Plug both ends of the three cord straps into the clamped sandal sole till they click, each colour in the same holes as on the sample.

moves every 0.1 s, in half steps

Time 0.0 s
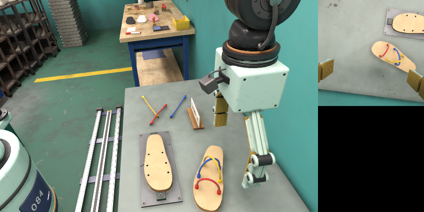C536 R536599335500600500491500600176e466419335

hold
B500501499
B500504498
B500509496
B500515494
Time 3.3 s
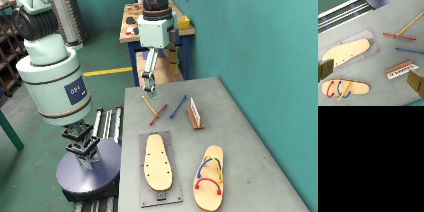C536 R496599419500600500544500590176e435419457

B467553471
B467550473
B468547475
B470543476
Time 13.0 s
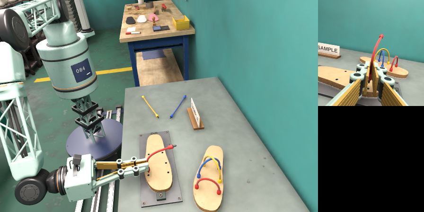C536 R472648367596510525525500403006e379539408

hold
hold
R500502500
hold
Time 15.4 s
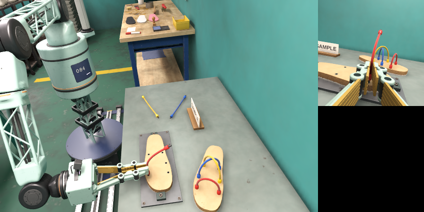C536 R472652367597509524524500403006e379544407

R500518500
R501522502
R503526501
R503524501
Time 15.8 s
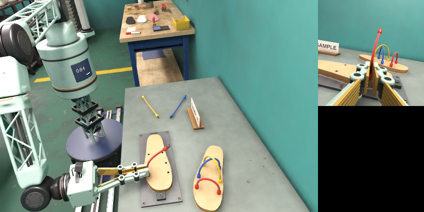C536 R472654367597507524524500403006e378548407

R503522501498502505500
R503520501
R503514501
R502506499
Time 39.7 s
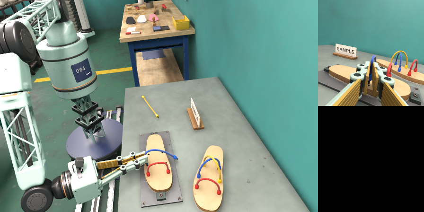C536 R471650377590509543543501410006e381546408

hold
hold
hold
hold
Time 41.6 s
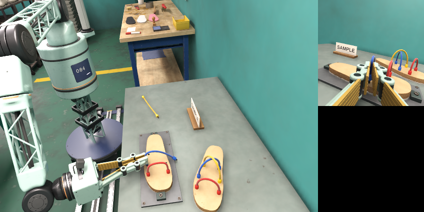C536 R471652377590509543543499410006e381548408

R500514500
R500520500
R500524500
R500526500
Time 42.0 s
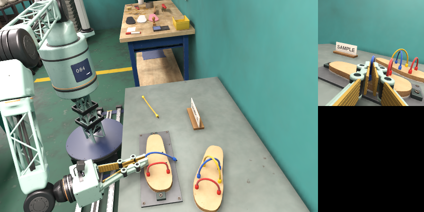C536 R471654377590507543543499410006e381551408

R501528502
hold
hold
R500512500
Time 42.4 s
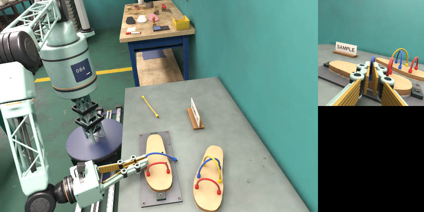C536 R471655377590506543543499410006e381553408

R500504500
R500500500
R498498501
hold
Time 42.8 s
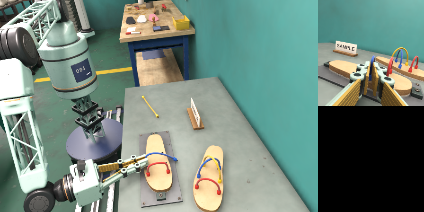C536 R471654378590509543543499410006e381550408

hold
R499500498500500500518
hold
hold
hold
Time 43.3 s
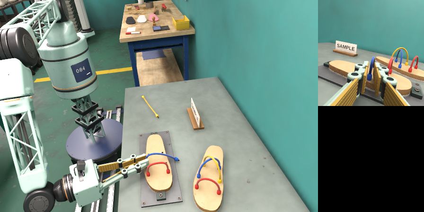C536 R470654377590509543543499410021e381550408

hold
hold
hold
R501496502499500503500
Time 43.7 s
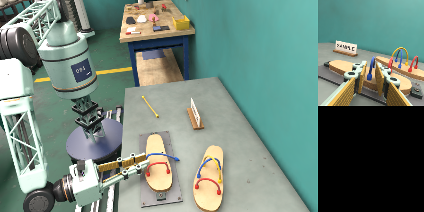C536 R470654377590509543543499410024e381550408

R501488502495500509500
R503476501491500519500
R504468500488498527500
R505464502486498532500
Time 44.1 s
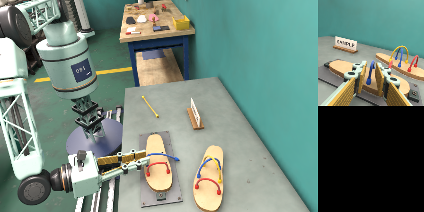C536 R471650378589521541542500409024e382535409

R506462504485498535500
R509460505483498536500
R511462504483498536500
R511464506483498536500
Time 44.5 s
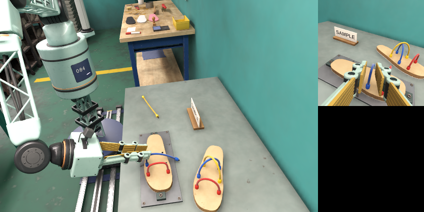C536 R473642378581545537542499409024e387509415

R514464507486496537500
R519468509486496537500
R525474511485498535500
R527482512484500533500
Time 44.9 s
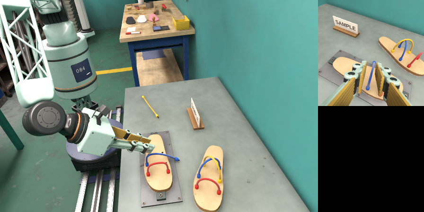C536 R476635380567567532543500410024e396488425

R525490511486498532500
R519496509489498525500
R512498503492500517500
R504500500495500509500
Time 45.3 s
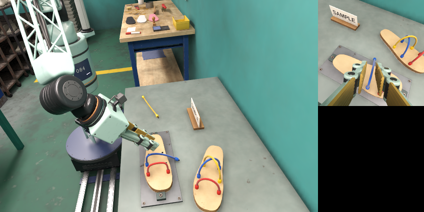C536 R480634382554580526543500410024e404478433

hold
hold
hold
R511512504502504499500
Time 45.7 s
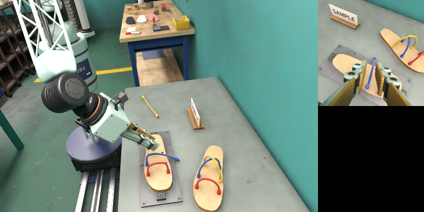C536 R481634382553581525543500410024e405478434

R526528508502508499500
R543548514502512495500
R556560517503514492500
R558568518504514489500
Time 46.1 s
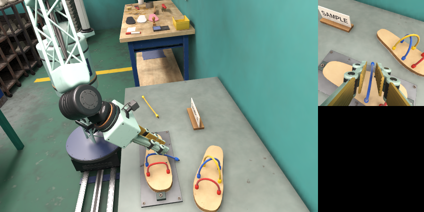C536 R491645385558578523535501406024e410484433

R559568515503512488500
R542562512501510488500
R527552506500506491500
R512536501499504494500
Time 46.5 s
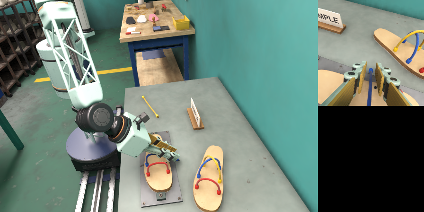C536 R499657387564574521531501405024e416496430

R503524501
R498510501
hold
hold
hold
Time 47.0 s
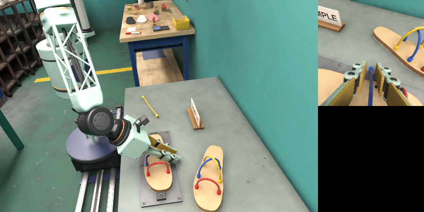C536 R499659387565574520530500404024e416498429

R500500500500500500476
hold
hold
hold
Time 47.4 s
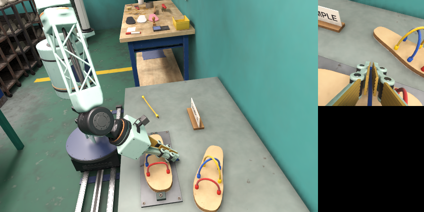C536 R499659387565574520530500404006e416498429

hold
hold
R500498500499498503500
R502492499497494508500
R503480501496488515500
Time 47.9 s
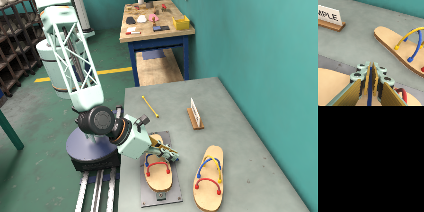C536 R499658387563575521531500405005e416497430

R503468503491484524500
R503458503487480530500
R500454504486478532500
R496454506486478532500
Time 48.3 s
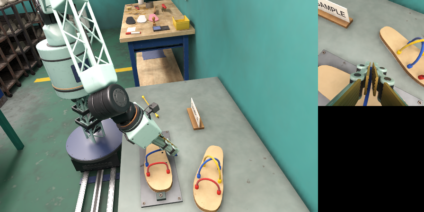C536 R499650388546586522544500410005e422488437

R490460511483480531500
R485468515482480530500
R476478519481478530500
R471492524481478530500
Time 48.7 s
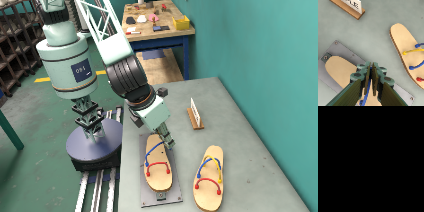C536 R496643391525596516557499418005e429478446

R472504525480478529500
R477512523480480529500
R488522516481482526500
R497522508483486521500
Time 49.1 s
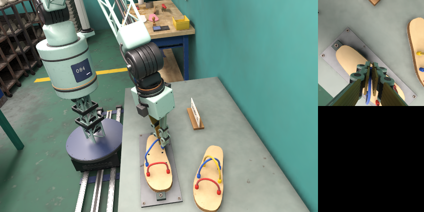C536 R491646395506600505568499427005e437474454

R500516504489492514500
R501508502
R500504500498498501500
hold
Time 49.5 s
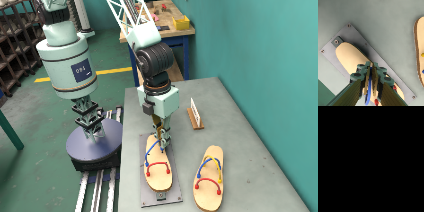C536 R491648396500600499571500430005e441476457

hold
hold
hold
R498504501501500502500
R499510503
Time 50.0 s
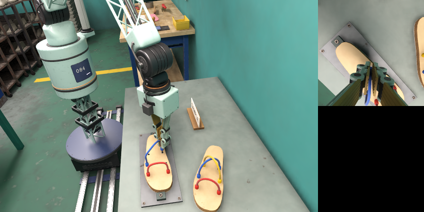C536 R491648396500600500572500430005e441476457

R501514502
R500512500
R500512500
R498516501
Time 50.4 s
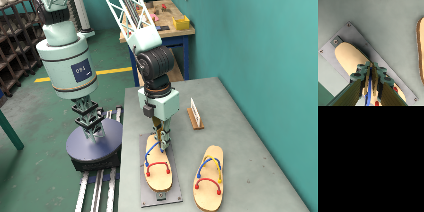C536 R491651396499600500571500430005e441478456

R498522501
R500526500
R498528501
R498532501
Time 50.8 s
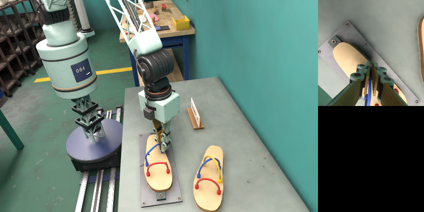C536 R491653396499600499572500430005e442479456

R499528503
R499526503
R499516503
R499506503
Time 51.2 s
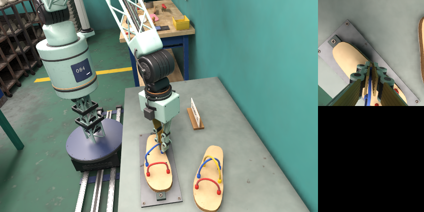C536 R491653396499600499572500430005e442479456

R499502503
R498500501
R498500501
hold
hold
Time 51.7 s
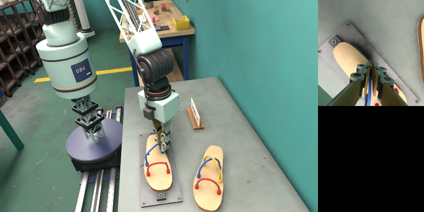C536 R491653396499600500572500430005e442479456

R499502503500500500518
hold
hold
hold
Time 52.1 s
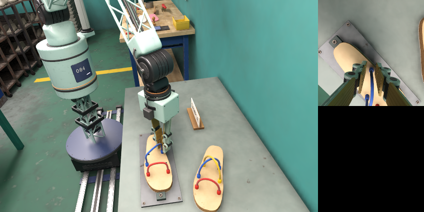C536 R491653396499600500572500430024e442479456

R501498497
R501488497
R500476500
R499456507500498500500
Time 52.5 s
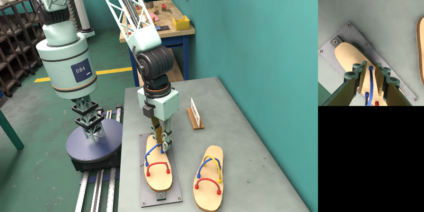C536 R491650396500600499572500430024e441477456

R498442516500496500500
R497450538501486502500
R494468562499474503500
R494490575499466503500
